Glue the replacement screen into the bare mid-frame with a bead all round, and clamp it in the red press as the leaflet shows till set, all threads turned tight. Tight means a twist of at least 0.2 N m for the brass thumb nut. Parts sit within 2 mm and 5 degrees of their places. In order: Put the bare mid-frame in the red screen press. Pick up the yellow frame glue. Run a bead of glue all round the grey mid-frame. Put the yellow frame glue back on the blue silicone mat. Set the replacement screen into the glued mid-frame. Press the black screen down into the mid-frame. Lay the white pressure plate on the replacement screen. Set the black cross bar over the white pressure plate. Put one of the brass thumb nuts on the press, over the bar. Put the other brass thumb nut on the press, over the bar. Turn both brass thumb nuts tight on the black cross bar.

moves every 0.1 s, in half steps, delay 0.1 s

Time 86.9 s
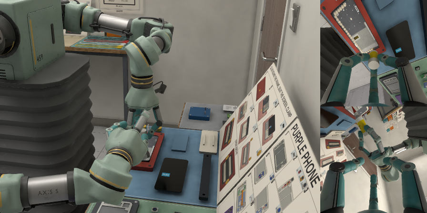C523 R487601448519500598450414509052t500466647i529517647m470517647e406596382 L490621477500600500598500481022t500519646i516491647m483491647e500564547

L516498505
L510498510
L506496519
L504496528
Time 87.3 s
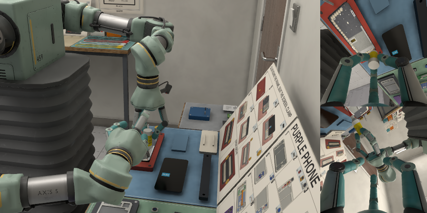C523 R487601448519500598450414509052t500466647i529517647m470517647e406596382 L494621477500600500598500482022t500519646i516491647m483491647e500563547

L504496535
L505498541e505508536
L508498546
L507498553
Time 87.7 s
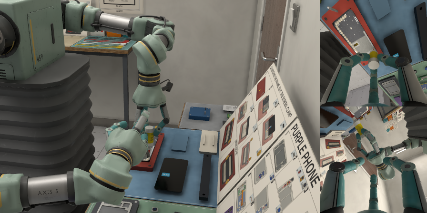C523 R487601448519500598450414509052t500466647i529517647m470517647e406596382 L495621482500600500598500481022t500519646i516491647m483491647e501563552

L510498559
L509496564
L510496566
L509496569
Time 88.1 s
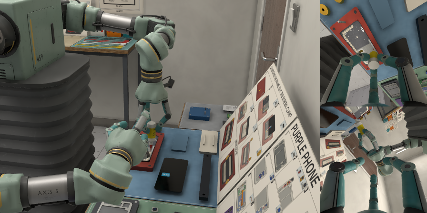C523 R487601448519500598450414509052t500466647i529517647m470517647e406596382 L496621490500600500598500481022t500519646i516491647m483491647e502563560

L512498569
L510498570
L510498566
L509498561
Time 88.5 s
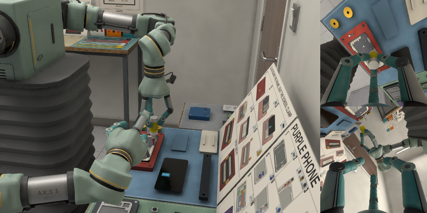C523 R487601448519500598450414509052t500466647i529517647m470517647e406596382 L498621500500600500598500481022t500519646i516491647m483491647e502563569

L508498555
L508498551
L505496545
L505496541
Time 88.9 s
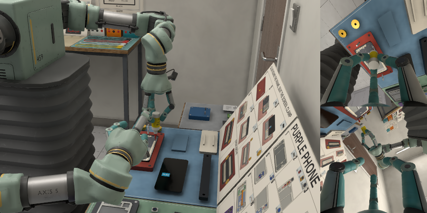C523 R487601448519500598450414509052t500466647i529517647m470517647e406596382 L500621508500600500598500481022t500519646i516491647m483491647e501563578

L503496533
L499498526i496503498m506503497
L494498517
L489498513
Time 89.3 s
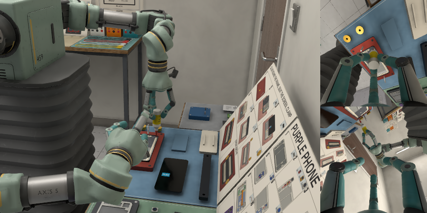C523 R487601448519500598450414509052t500466647i529517647m470517647e406596382 L500621513500600500598500481022t500519646i517491647m483491647e501562583

L476498511
L463498512
L448498513
L439496514
